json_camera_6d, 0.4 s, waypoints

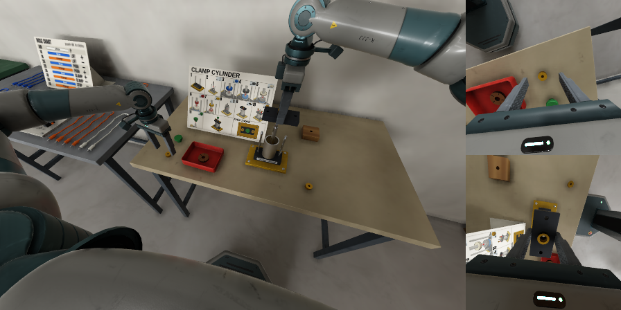R 165 -139 541, 0 63 78, -28 75 -60, 58. L -304 -28 710, 0 63 78, -90 -34 28, 80. Base. Head 16 51. Camera 588, 0 -62 -78
{"right": {"position": [0.165, -0.139, 0.541], "rotation": [0.960, 0.214, -0.179, -0.279, 0.747, -0.603], "gripper": 0.058}, "left": {"position": [-0.304, -0.028, 0.710], "rotation": [-0.435, 0.701, -0.565, -0.900, -0.336, 0.276], "gripper": 0.080}, "base": [0.000, 0.000, 0.000], "head": [0.273, 0.891]}

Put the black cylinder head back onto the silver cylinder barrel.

{"right": {"position": [0.160, -0.103, 0.586], "rotation": [0.960, 0.218, -0.175, -0.279, 0.748, -0.602], "gripper": 0.048}, "left": {"position": [-0.301, -0.024, 0.714], "rotation": [-0.431, 0.704, -0.564, -0.902, -0.340, 0.266], "gripper": 0.080}, "base": [0.000, 0.000, 0.001], "head": [0.272, 0.891]}
